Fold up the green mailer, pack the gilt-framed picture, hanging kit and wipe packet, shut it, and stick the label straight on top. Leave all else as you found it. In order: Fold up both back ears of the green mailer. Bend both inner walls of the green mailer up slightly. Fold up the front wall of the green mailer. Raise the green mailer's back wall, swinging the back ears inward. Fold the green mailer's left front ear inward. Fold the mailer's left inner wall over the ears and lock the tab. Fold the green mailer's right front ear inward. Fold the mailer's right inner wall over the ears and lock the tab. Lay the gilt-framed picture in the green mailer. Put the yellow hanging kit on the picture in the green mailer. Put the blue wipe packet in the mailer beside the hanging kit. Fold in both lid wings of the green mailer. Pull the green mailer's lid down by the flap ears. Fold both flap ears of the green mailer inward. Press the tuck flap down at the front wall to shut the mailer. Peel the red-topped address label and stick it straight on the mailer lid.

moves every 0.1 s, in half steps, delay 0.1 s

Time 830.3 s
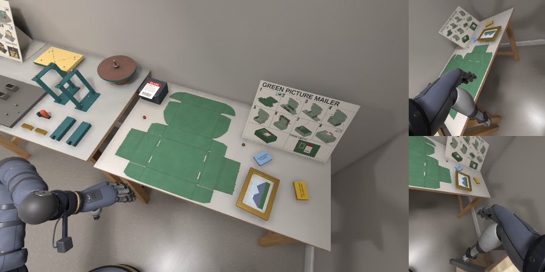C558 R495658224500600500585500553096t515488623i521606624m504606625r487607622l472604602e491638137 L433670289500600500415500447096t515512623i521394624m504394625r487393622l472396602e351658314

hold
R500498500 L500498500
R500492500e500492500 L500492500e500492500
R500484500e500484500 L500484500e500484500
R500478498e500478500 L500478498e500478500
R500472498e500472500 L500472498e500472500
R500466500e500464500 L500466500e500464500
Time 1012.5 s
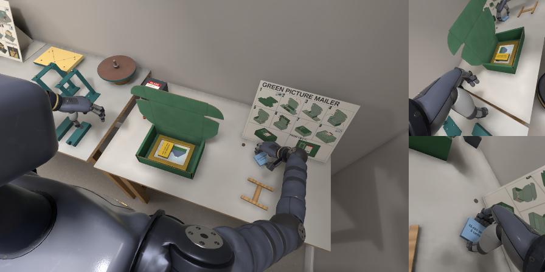C558 R578714356500600500452500588053t515512625i521580626m504580626r487579622l473579609e560644269 L396663368500600500414500448064t515493625i523414625m506414625r490460566l478461560e316581315

Rt501522497i500490499m500494499r500498500
Rt501524495i500489498m500493498r500497500
Rt501524495i499487498m500491498l500499500
Rr501496499l500497500
hold
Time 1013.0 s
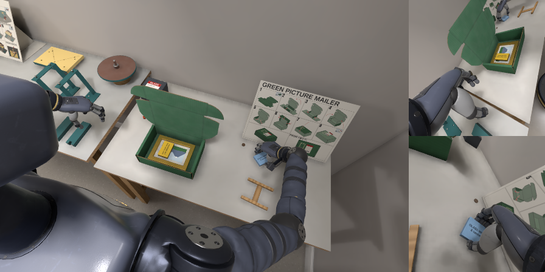C558 R578714356500600500452500588049t516515624i521579625m504579625r487579622l473576609e560644269 L396663368500600499414500448064t515493625i523414625m506414625r490460566l478461560e316581315

hold
R500462500
R498424498
R491406493502504500500
R475414481500508500500
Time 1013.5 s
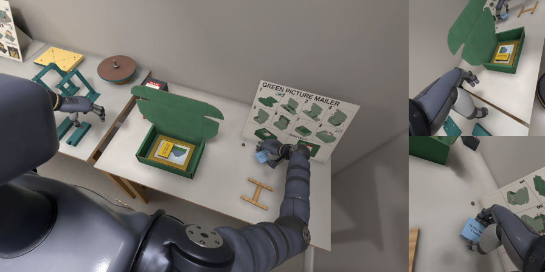C558 R578706356500600500452500588049t516515624i520579625m503578625r488578621l473574609e562641265 L396663368500600499414500448064t515493625i523414625m506414625r490460566l478461560e316581315

R453430466500512500500
R433450452500518502500t499523495m501491498r500497500
R418466442500522502500
R411474439500524502500
R407478440500524502500
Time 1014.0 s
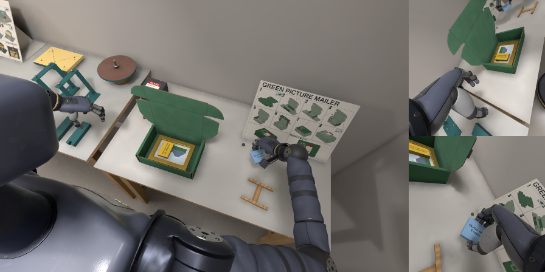C558 R564690346501600500464500593049t516515624i520579625m504579625r487578622l473574609e569635246 L396663368500600499414500448064t515493625i523414625m506414625r490460566l478461560e316581315

R408480448498526502500
R409484466498532502500
R413490485498536502500
R424492504500538500500
R429496515500540500500
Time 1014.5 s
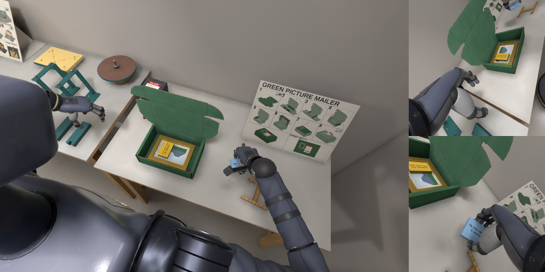C558 R540685335500600500490500600049t516515624i520579625m504579625r487578622l473574609e567635234 L396663367500600499414500448064t515493625i523414625m506414625r490460566l478461560e316581315

R427498528500538500500
R418500535500536500500
R408502540500530500500
R401502541500522500500
R396502540500514500500
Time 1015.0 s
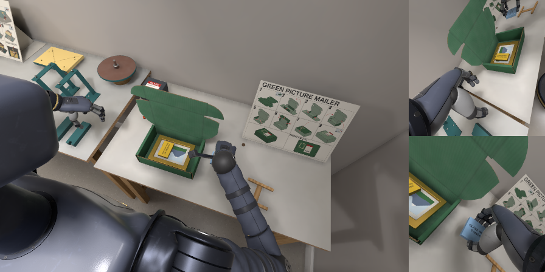C558 R519685342500600500524500597049t516515624i520579625m504579625r487578622l473574609e548657248 L396663368500600500414500448064t515493625i523414625m506414625r490460566l478461560e316581315

R396504540500508500500
R398504540
R398506538
R402512537t498523496i501487498e431510558
R410524536e438506549
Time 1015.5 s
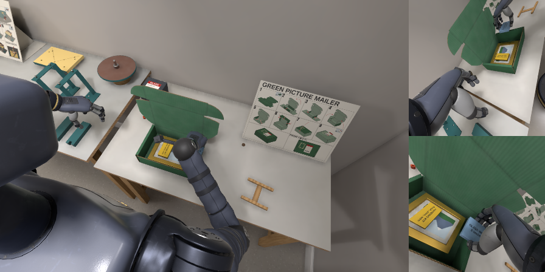C558 R491686353500600500531500595049t516515624i520579625m504579625r487578622l473574609e526667267 L396663368500600500414500448064t515493625i523414625m506414625r490460566l478461560e316581315

R437548528e456506522
R466572517e475506497
R491584507
R501580504t501524495
R504566501
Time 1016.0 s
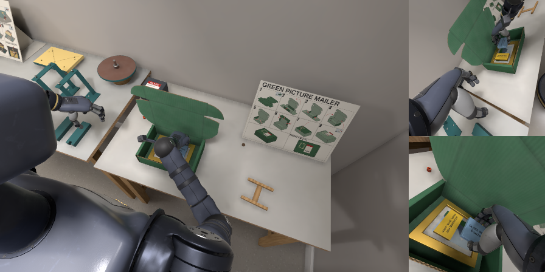C558 R477702359500600500531500595049t514514624i522578625m504578625r488579622l473574609e516669271 L396663368500600500414500448064t515493625i523414625m506414625r490460566l478461560e316581315

R502548500
R502524498
R502508498
Rt502524496
hold
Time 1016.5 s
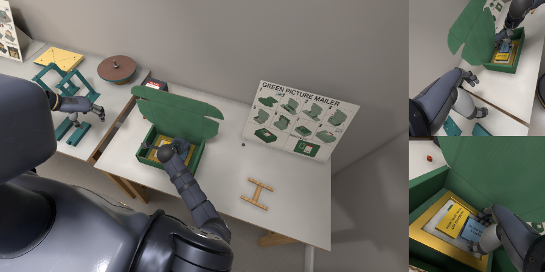C558 R477710360500600500531500595049t514514624i522578625m504578625r488578622l473574609e515670269 L395663368500600500414500448064t515493625i523414625m506414625r490460566l478461560e316581315

Rt501518497i499491499m500494499r500497500
Rt500506500i500497500m500498500r500499500
Rt499499500i500501500m500501500r500501500l500501500
Rt499498500i500502500m500502500r500502500l500503500
Rt500498500i500503500m500503500r500504500l500504500
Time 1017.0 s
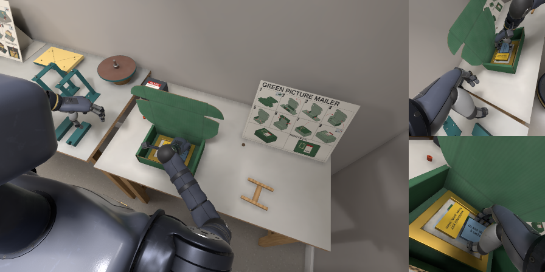C558 R477711359500600500531500595052t515512624i522580625m504579625r487579622l473574609e515670269 L395663368500600499414500448064t515493625i523414625m506414625r490460566l478461560e316581315

R500500500t500497500i500504500m500504500r500505500l500505500
Rt500495500i500505500m500506500r500506500l500512500
Rt500497500m500504500r500504500
Ri499502500
hold
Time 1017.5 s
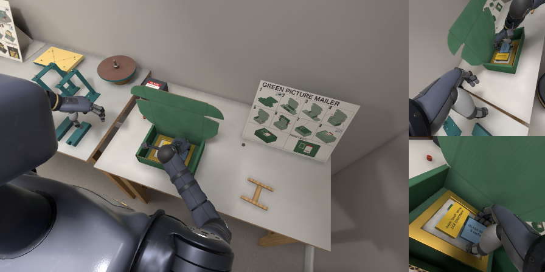C558 R477711359500600500531500595063t514507624i521586626m504586625r487586622l473588609e515670269 L396663368500600499414500448064t515493625i523414625m506414625r490460566l478461560e316581315

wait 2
Lt500501500i500499500m500499500
Lt500505500i500494501m500496500r500501505l501501501
Lt500512500i499488501m499490501r499499525l502503513
Lt500516499i498484499m498485500r497473550l499491538
Lt500514498i498490498m498485499r497441548l493458546
Li499493498m499490499r499442527l491438528
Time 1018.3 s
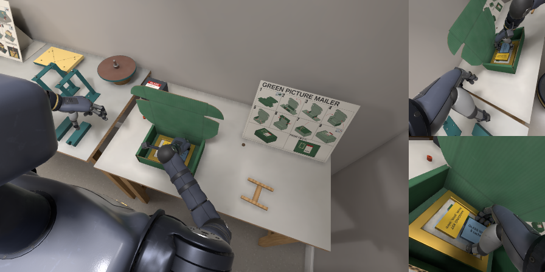C558 R477711359500600500531500595063t514507624i521586626m504586625r487586622l473588609e515670269 L396663368500600499414500448093t515507624i522398625m505401626r488448608l479460589e316581315

Lr500466506l495448503
Lr500484498l499473492
Lr500491498l500490495
hold
hold
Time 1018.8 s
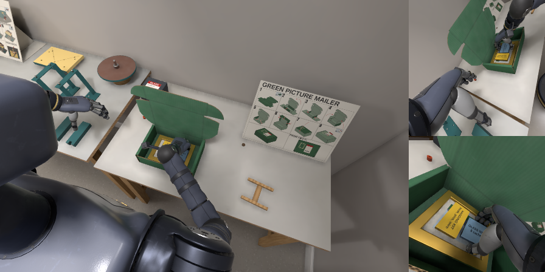C558 R477711359500600500531500595063t514507624i521586626m504586625r487586622l473588609e515670269 L396663368500600499414500448096t515512623i521394624m504394625r487394622l472396602e316581315

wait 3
R500494500t501501500m500499500r500499500l500499500 Lt500498501i500502501m500501500r500501500
R500458498t501510500i500491500m500491500r500491500l500491500 Lt500486501i500514501m500509500r500509500l501506504
R499418496t500512500i500488500m500488500r500488500l500488500e506494517 Lt500483501i500516501m500512500r500512500l501508505
R503398494t500512500i500488500m500488500r500488500l500490500e509492523 L502500502500498498500i500512500m500512500r500512500
R513400490500500502500t500509500i500494500m500495500r500495500l500497500e513492520 L504500503497494496500t500488500i500511500m500512500r500512500l500508503
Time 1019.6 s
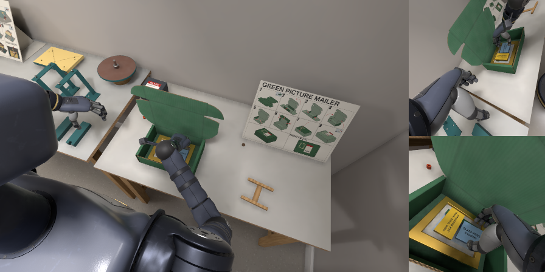C558 R477696359500600501531499595041t515518624i521574626m504574625r487575622l473577609e516669272 L396663368501600499415500448074t515496624i521410625m504406625r488405622l472404606e316581315

R537418487503504508500t500503500i500495500m500496500r500496500l500496500 L510500511495484493500t500486500i500513500m500512500r500512500l500511503
R558438484504506514500t500503500 L514500516492474489500t500486500i500512500m500512500r500512500l500513502
R570456481504506516500t500504499i500496499m500497499r500498500 L519500520490470487500t500489500i500512500m500512500r500512500l500509500
R572466480506506515500t500501500i500499500m500499500 L519498520490470485500t500492500i500505500m500512500r500512500
R570472481506506515500i500501500 L519500520490468485500t500499500i500505500m500505500r500505500l499507499
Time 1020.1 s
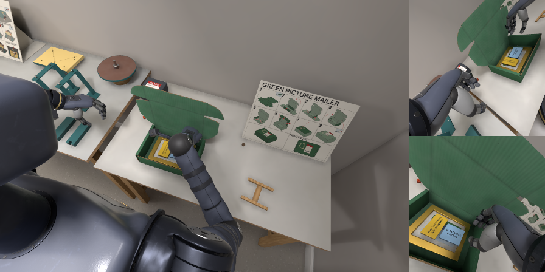C558 R489681355490599504535499594029t515525624i521569625m504570625r487571622l473573609e524668269 L399663371510599494426503433040t515480624i521427626m504423625r488423622l473421610e315586315

R570472481506506515500 L519502520490468485500t500498500i500503500m500505500r500505500l499502499
R570472481506506515500e552486453 L519500520492468485500t500497499i500504499m500501499l500505500
R570472483508506517500 L519500520492470485500t501485497i499509498m500504499
R572472482508506517500 L518500518490470485500t500497500i500502500m500501500
R572474480506506515500 L518500518490468485500t501490498i500505499m500504500
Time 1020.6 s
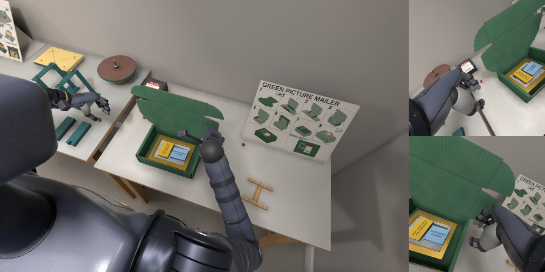C558 R508673350475596512540499592031t515524624i521570625m504570625r487571622l473573609e536664256 L405663376527596490449505414023t516470623i521435624m504430624r488430622l473427609e316595316

R570472481506506515500 L517500520490468485500t499507502i500495501m500500501
R568474483508506517500 L517502522490470485500
R563478492509508519500 L521504523492470483500
R558482498509508519500 L523504525491472481500t500503500
R548486512511508521500 L526504531491474477500
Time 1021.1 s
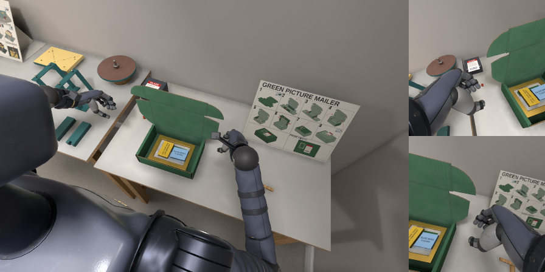C558 R525666347461590521546499589031t515524624i521570625m504570625r487571622l473573609e545659244 L411663382543590491476502403030t515475625i521430625m504430625r488430622l473428610e318607317

R537492523513510522500 L529506537493476475500
R521498538516512526500 L532510540496480472500
R511504549516514528500 L534512544498484468500
R504510558518514528500 L537512548498486468500
R499510557518512526500 L534510546498486470500
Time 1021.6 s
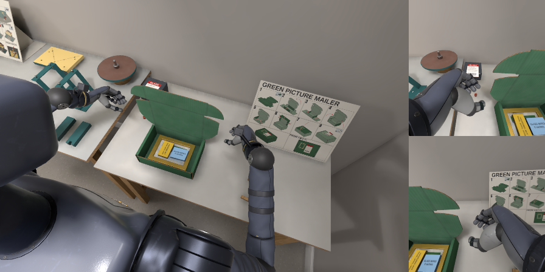C558 R531665357445575536555500584031t515524624i521570625m504570625r487571622l473573609e542661244 L420665393566575497495500400031t515476624i521430625m504430626r488430622l473428610e324624318

R499506534510508515500 L522506527499492480500
R499502510 L507502509
hold
hold
R500500500 L500500498
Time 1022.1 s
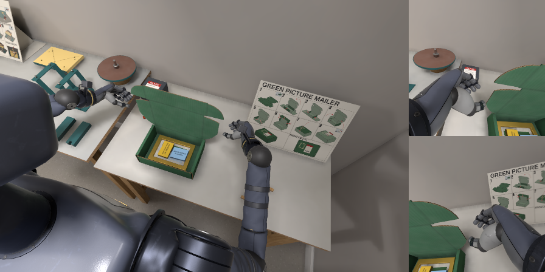C558 R531666363440567543558500581031t515524624i521570625m504570625r487571622l473573609e537664248 L424665398575567500500500400031t515476624i521430625m504430626r488430622l473428610e329632319

hold
hold
L498502500
hold
L500500500
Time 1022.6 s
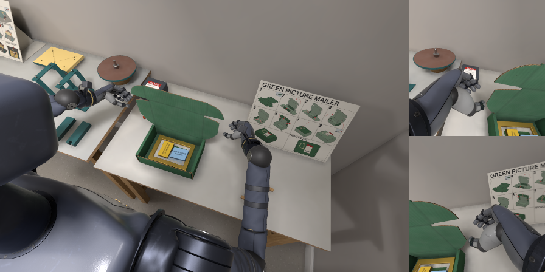C558 R531666363440567543559500581031t515524624i521570625m504570625r487571622l473573609e537664248 L424666398575567500500500400031t515476624i521430625m504430626r488430622l473428610e329632319

hold
hold
R479500507502502502500 L521500493500498498500
R457500514503504504500 L543500486500496498500
R448500519503506504500 L552500485500494498500
R450500519502506502500 L551500487499494496500
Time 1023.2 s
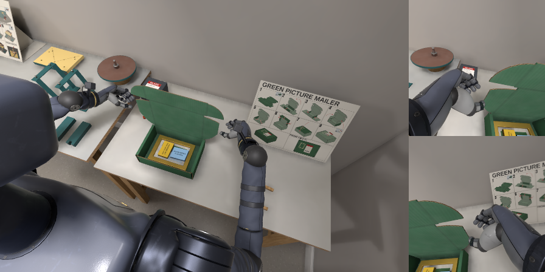C558 R527666365440566545560500580031t515524624i521570625m504570625r487571622l473573609e534666249 L428666397575566500501499400031t515476624i521430625m504430626r488430622l473428610e332637318

R450500519502504502500 L551500485499496496500
R454500516502504502500 L549500486500496498500
R469500510 L531498492
hold
hold
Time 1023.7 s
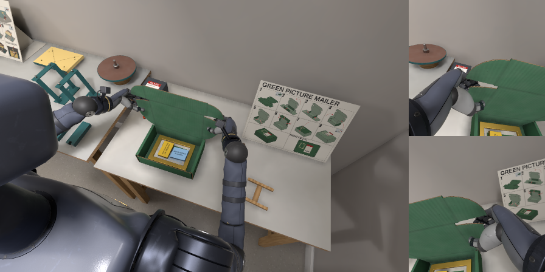C558 R515666369441564548563499578031t515524624i521570625m504570625r487571622l473573609e524670253 L440666393576564503505499400031t515476624i521430625m504430626r488430622l473428610e342648318

hold
R500500498500508500500t500505500i500495500m500495500r500495500l500496500 L499500496500490500500t500495500i500505500m500505500r500505500l500505500
R497500496500518500500 L501500496500482500500
R495500495500522502500t500505500i500495500m500495500r500494500l500495500 L501500494500480500500t500495500i500505500m500506500r500505500l500505500
R497500496500520500500t500505500i500495500m500495500r500494500l500495500e471508496 L499500494502480500500t500496500i500505500m500506500r500505500l500506500
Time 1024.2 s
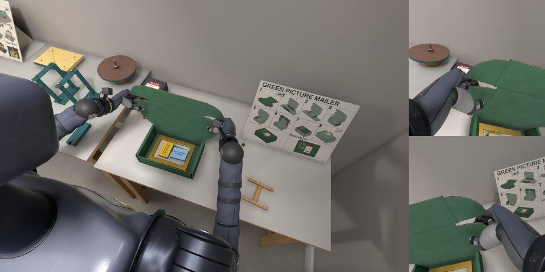C558 R515666369446564554571500571022t515528624i521565625m504565625r487566622l472569609e518671253 L441665393576564511515499401021t515471624i521435625m504435626r488435622l472433610e345652315

R500500498500512500500t500504500i500495500m500495500r500494500l500495500 Lt500496500i500505500m500506500r500505500l500506500
Rt500504500i500495500m500495500r500494500l500494500 L502500500500496500500t500496500i500505500m500506500r500505500l500506500
Rt500505500i500495500m500495500r500497500l500494500 Lt500496500i500505500m500506500r500506500l500506500
Rt500500499i500495500m500495500r500500499l500494500 Lt500501500i500505500m500506500r500501500l500506500
Rt500499500i500494500m500495500l500494500 Li500505500m500506500l500506500
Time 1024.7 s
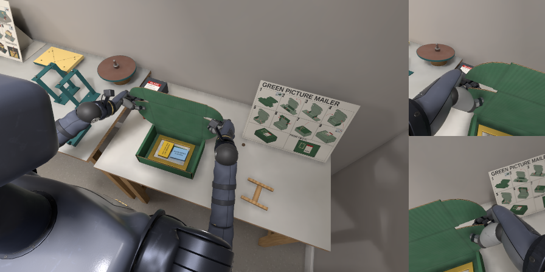C558 R515666369449564557574500567010t515533625i521557626m504557625r487561622l472559610e516672252 L440666393575564515520500402009t515468625i521443626m504445626r488440623l472442610e348655313

Ri500494500m500495500l500494500 Li500505500r500499499l500505500
Rt500501500m500497500 Li500505500m500501499
R500500500500504500500t501514496i500494497m500497498r500499500e500500500 L500500498500496500500t501488497i500505498m500503498r500502499l501504499
R496500497498516500500t502525491i499489495m500494497r500498499l500496500e489502495 L501500494500484500500t502478493i500508496m500506497
R491500493498530500500t504531486i499487493m501492495r501496499e477504493 L503500490500470500500t503473489i499510494m500509495r500503499
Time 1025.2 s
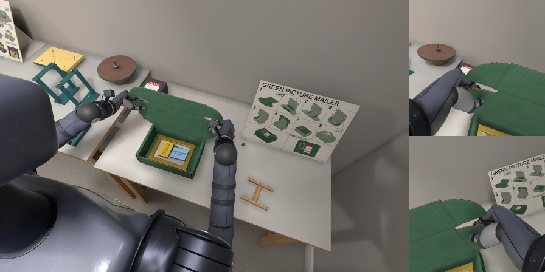C558 R515666369450564558576500565002t515534624i521549624m504554625r487561622l472553610e516672252 L440666393575564517523500403002t515466624i521450624m504447626r488440621l472449609e348656312

R491498491500538500500t504528488m501490495r501495498e471504494 L502500488500462500500t503475489m501511494r500504498
R491498491500538500500i499488494e472506500 L502498488500460500500t504475488i499509495r501505498
R489498491500538500500m500489495e474504505 L504498487500460500500t504475489m501512493
R487500490500538500500e477504509 L504498485500460500500
R482500486500538500500i494490495e471504510 L507498477500462500500
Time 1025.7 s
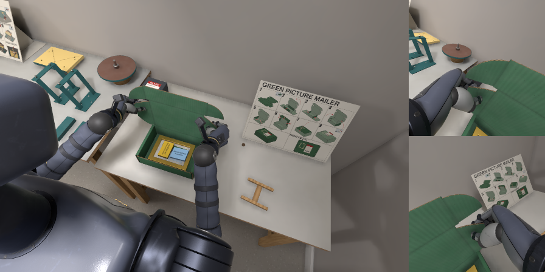C558 R513666367472564571593500537000t515537623i526547623m504554626r488561621l472550610e510673251 L441666391565564541554499416000t513463623i520451623m502447626r488439621l473450609e364666303

R478498483500534500500e469502510 L508500473500466500500
R484500488500522500500e479500507 L508500481500478500500
Rt506525489i498487494m502488494
hold
hold
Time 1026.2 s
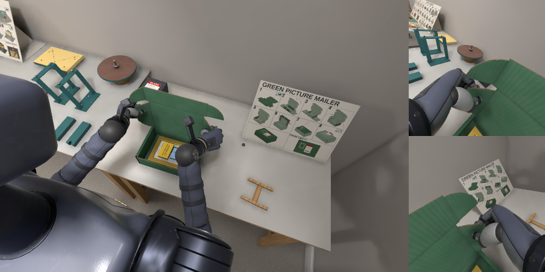C558 R510665364487564576599500517000t513538623i517550624m506553625r488559621l472550610e505673253 L441665387556564553569500428000t513463623i520451623m501447625r488441621l473450609e376671297

R498502500
R496502501t507523490i503488494m499490494 L504500497t506478491i500508497r500503499
R485502496504500501500t507520492i503490495m499491495r500498499e509500495 L511500489502498498500t505481492i500506497m504511494
R473502492508500503500t506517493i500489495e519500491 L519500477505498495500t505483494i500505498m504510495r500502499
R464502491510502503500t505514495r500499500e519498489 L524502471507498491500t504486495m502511494l499499501
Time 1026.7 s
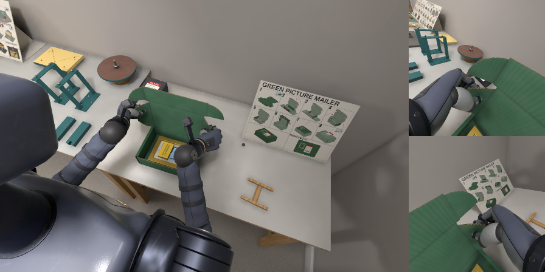C558 R509666364487563577599500517000t515540623i523551625m505554626r488559620l472549609e506673253 L442666386555563554570500429000t514461622i520449624m504447626r487442621l473451608e377671296

R460504491510502503500t505512496i498488495l501501500e502500486 L528502468509498489500t503489496i500508497m500512494
R460510487512502502500t504509496i501488495r500501501l502503501 L526508464509498489500t502492497i499511495m500512494r500501500l499496502e501502466
R459516481512502502500t502507497m500490495l502506502 L523514461509498491500t501495498i499511496m502512495l499493503e488500471
R464520474512502502500t500509497m500494497l501501500 L515520458509500491500t500495498i499512495m501514493r500498501e479496464
R464526470513500504500t498509497 L512526454509500489500t499496498i500511496m501513493r501500500e478494453
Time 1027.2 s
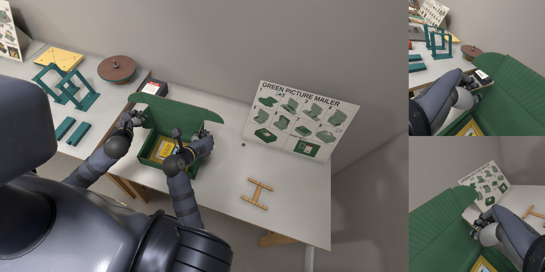C558 R501667358491553584599499511000t519539623i521556626m505553625r488559621l473550609e505673244 L445667376558553562573500432000t517460622i520443626m504446626r487442621l471450609e376672285

R471534465513498504500r500499500 L502532455509500491500l502500500e473492447
R473540463510496503500 L498540456507504491500t498493498i500510497e467490448
R476542469506494503500t499508497 L499542460505506493500e468488456
R478540475504494503500t499508497 L502540467501504496500m501510495e473488467
R481540480 L503540473499504496500i499512495r500499500e480490474
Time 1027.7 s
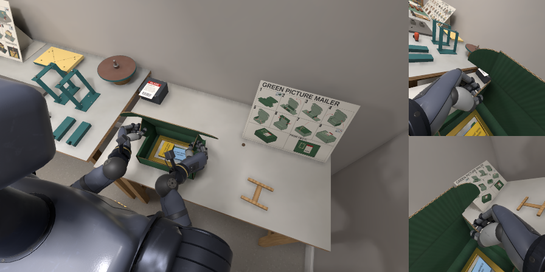C558 R497674349492545589600499510002t517539623i522557626m505554626r488558621l472549609e505672233 L443673367559545567574501433002t515462623i521443626m503447625r488442620l473450609e369670274

R482542482m500494497 L501540474
R484540484 L501540476
R486540486500496502500 L501540480
R486542486 L501542480
R488540487t499508498 L502540482i500510497
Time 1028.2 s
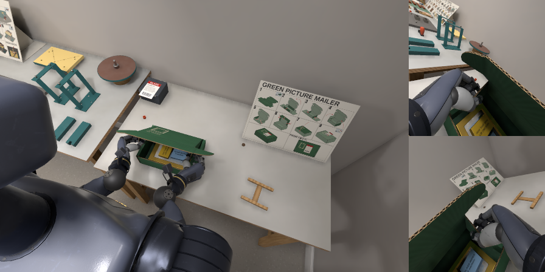C558 R495683343492543590600499510001t517538623i522557626m505552625r488558621l472549609e505670225 L441682361560544567574500433002t515462623i520444625m503448625r488441620l473450609e366667268

R495530491 L498530488t500491497i500511496
R501518494 L495518495
R506512497t499509497i498484493m500497498 L492512499i499512495m501507496
R506508497i498482493m500497499 L492508501
R504506497 L496506501
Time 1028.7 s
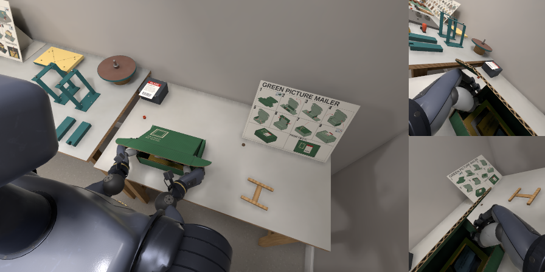C558 R496688340491543590599500511000t516537624i520554625m505551624r488558621l472549609e506669222 L439688359560544567574500433001t514463623i521446625m503449624r488441620l473450609e363666265

hold
hold
hold
R500500500500500500500
hold
hold
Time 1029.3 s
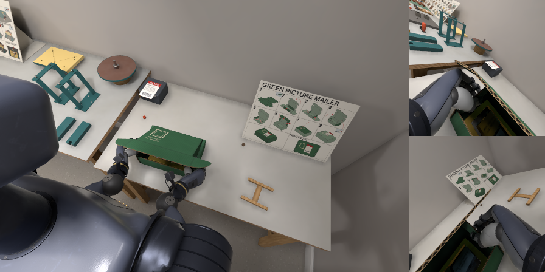C558 R497688340491543590599500510000t515536624i520552625m505551624r488558621l472549609e507668221 L439688359561544566574500432001t514464623i521447624m503449624r488441620l473450609e362665265

Rt500511497m500499499
Rt500510497i500487494 Lt501491497i499508497m501506497
Rt500504499i500494498 Lt500496499i500504499m501503499
Rt500499500i499500500m500500501 Lt500501500i500499500m500499500
Rt500498500i499501500m500501500r500502500l500502500 Lt500502500i500498500m500498500r500498500l500498500
Rt500497500i499502500m500503500r500504500l500504500 Lt500503500i500497500m499497500r500496500l500496500
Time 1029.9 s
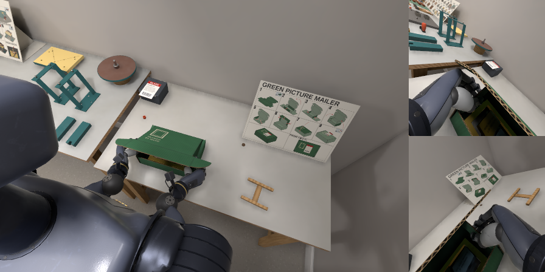C558 R496688340491543590599500510002t515535624i520554626m504552625r488558621l472549609e507668221 L439688359561544566574500432003t515465624i521445625m504448625r488441620l473450609e362665265

R498500502t500496500i500503500m500504500r500505500l499505500 Lt500504500i500497500m499496500r500495500l500495500
Rt500490500i500515500m500514500r500510500l499513500 Lt500508500i500490500m500487500r500491501l500487500
Rt500493500i501516499m500514500r500507501l500516500 Lt500506500i500490500m500489500r500494501l500485500
Ri501510498m500510500r500503501 Lt500504501m500491501r500498501l500489500
Ri501501499l501507500 Li500497501m501496501l500493500
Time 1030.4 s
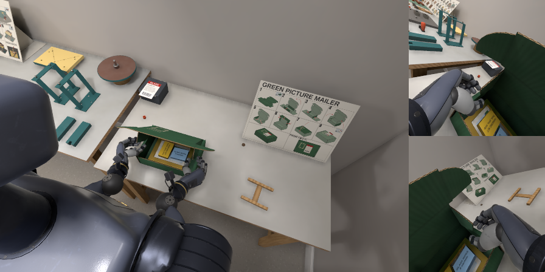C558 R496688340490543590599500511026t515527624i520569625m504566625r488568621l472566609e507668221 L439688359561544565573499432023t514473624i521435625m503435624r488432621l473435609e362665266

hold
Ri500498501
hold
R506498487498492500500 L487498494500506500500
R516494470496484501500m500500501 L468492484500514500500
R533488461494480499500 L448486489497518504500
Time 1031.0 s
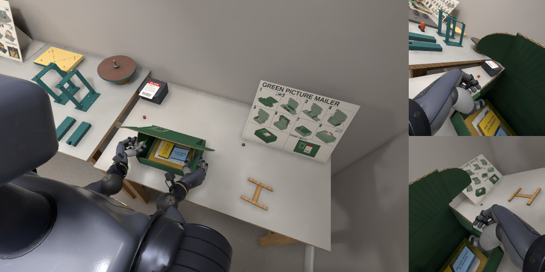C558 R497688338487544589599500515027t515526624i521568626m504568625r488567622l472570609e512666218 L437688358563545563571499430026t514473625i521433626m504433625r488433622l472430609e356663266

R550484465490480497500 L438482502493520509500
R570480483485480496500e609456486 L433480527490520513500e401444559
R585478501479482495500e620452508 L430480550488518516500e404438585
R594476512477484493500e622446522 L430478564486516518500e412428596
R592478512477486491500e617436527 L432478565485514520500e422416597
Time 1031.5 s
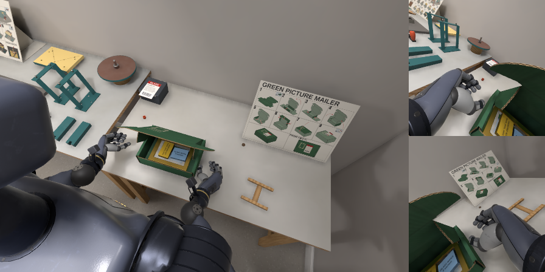C558 R511684332475554580595500530027t515526624i521568626m504568626r488567622l473570609e534657214 L422684361568554550559500419026t514473625i521433626m504433625r488433622l472430609e336651277

R565482505483490494500 L451484545490510515500e449434569
R528492500 L478492519
hold
R500500498
Rt500498501i500502500m500502500r500503500l500503500 Lt501501500i500499500r499499500
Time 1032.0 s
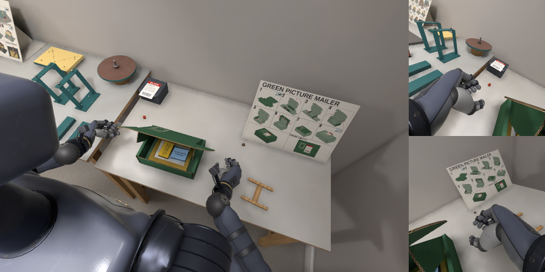C558 R525681334471564571593500538027t515526624i521568626m504568626r488567622l473570609e551647218 L412681371565564540553500415026t514473625i521433626m504433625r488433622l472430609e324638291

R502492502490500499500t500490501i500510500m500510500r500511500l500511500 L500494502491500507500t501509500i500491500m500491500r499491500l500491500
R504482503475500497500t500486501i500514500m500514500r500512500l500514500 L499482504480500517500t500515500i500485500m500485500r500487500l501488500
R504476503465498497500t500489500r500511500 L497474506473502522500r500488500
R504476503464498499500 L497476506471502524500r500493500l500493500
R504476503464498499500 L497476504473502524500
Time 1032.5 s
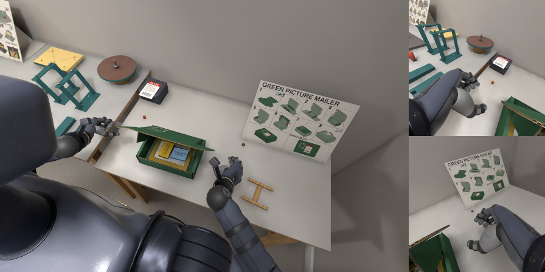C558 R526678333472574561593504537052t515514625i521580626m504581626r488580622l472583609e555647224 L411678371559574532553494415051t515486625i521420626m504420625r487421622l473419610e324635299

R504474501463498497500 L497474504473502524500
R504474501463498497500 L499474504471502524500
R504476503464498499500e509506580 L499476506471502522500e532510562
R505476505464498499500e505504584 L499478506471502522500e536510562
R505476505463498497500e499502583 L499476506473502524500
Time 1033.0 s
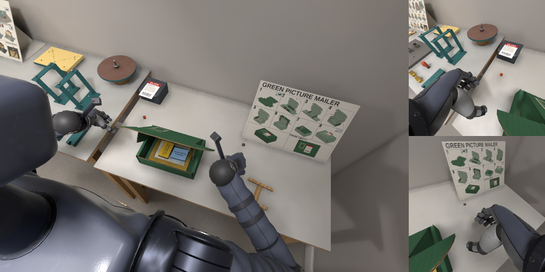C558 R527672333473591532592515535055t515512625i521582626m504582626r488582622l472584609e558648243 L409672371541591510554484417056t515488625i521418626m504418625r487418622l473415610e329636315

R504476503466498499500e498498577 L499476506473502522500
R499476506468498500500e524466577 L501476506474502518500
R499472508470498504500e557414579 L505472505474500516500e538492558
R500460512471502510500e565388578 L511460509471500510500e533466568
R496448517472504518500e547396568 L518448512468498502500e522440574
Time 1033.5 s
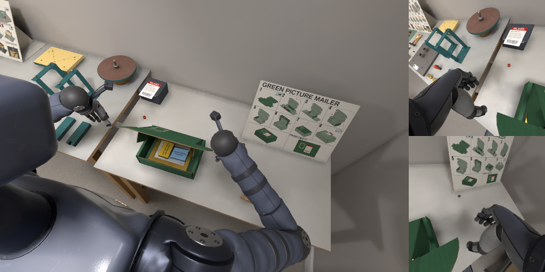C558 R527666333473596503592525531055t515512625i521582626m504582626r488582622l472584609e564640264 L409666372524596486557474422056t515488625i521418626m504418625r487418622l473415610e340637330

R489436524479506527500e527418555 L526438513469494492500e515434565
R478432529486508532500e514438545 L534432512471492482500e517444552
R462440531490508534500e504452544 L547438504473492477500e526462543
R444456532494506529500e496460547 L562454494477494481500e534474540
R425488528496504519500e489466552 L578488478486496488500e539478537
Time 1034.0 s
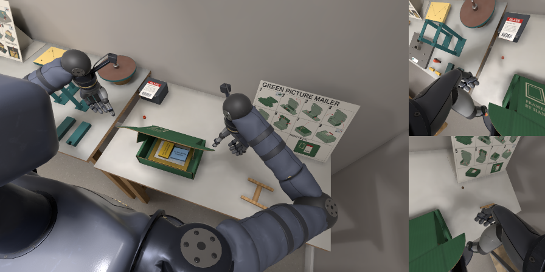C558 R521650339451586489584550520055t515512625i521582626m504582626r488582622l472584609e571620279 L417650373533586462556449435056t515488625i521418626m504418625r487418622l473415610e346623346

R424514522e482474551 L577514472e536482531
R453514510e488486530 L546516480e522490517
R484504502
hold
hold
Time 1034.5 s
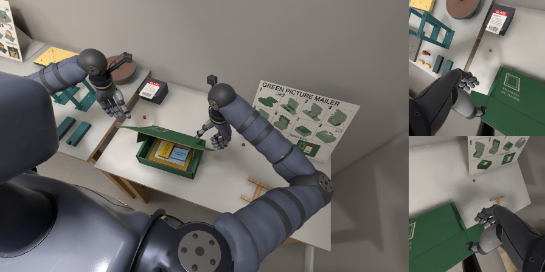C558 R507649344444582488580557517055t515512625i521582626m504582626r488582622l472584609e568614289 L432649369539582457555442439056t515488625i521418626m504418625r487418622l473415610e353620352

hold
hold
R500502502
hold
hold
